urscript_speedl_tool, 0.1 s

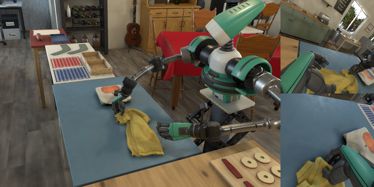R -83 774 1232, 21 97 -15, -78 26 56, 16, tips 16 36 121, 21 65 124, 4 69 124, -13 68 122, -28 70 109. L 147 614 913, -34 38 86, 93 -1 37, 59, tips 15 -10 124, 21 -84 125, 4 -84 125, -13 -84 121, -28 -87 109. Base. Camera 1596, 2 46 89, 100 -4 0

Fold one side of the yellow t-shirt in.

speedl(in_tool([0.003, 0.000, 0.006, 0.00, 0.00, 0.00]), a=5) # right
rq_move(243) # right
set_thumb([0.007, 0.016, 0.002]) # right
set_index([0.000, -0.019, 0.001]) # right
set_middle([-0.001, -0.016, 0.002]) # right
set_ring([0.000, -0.019, 0.000]) # right
set_little([-0.001, -0.013, 0.000]) # right
speedl(in_tool([0.000, 0.000, 0.000, 0.00, 0.00, 0.00]), a=5) # left
rq_move(97) # left
set_thumb([0.000, 0.000, 0.000]) # left
set_index([0.000, 0.000, 0.000]) # left
set_middle([0.000, 0.000, 0.000]) # left
set_ring([0.000, 0.000, 0.000]) # left
set_little([0.000, 0.000, 0.000]) # left
set_base([0.000, 0.000, 0.00])
